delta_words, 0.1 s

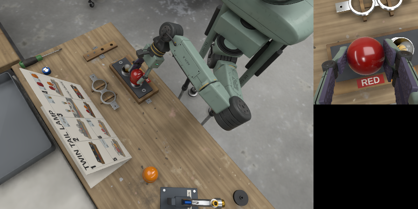R 0 752 488, -48 85 -24, -44 0 90, 55. Camera 1714, 10 90 42, 99 -11 0

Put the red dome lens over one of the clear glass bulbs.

R down 2 tipaway 0 close 11
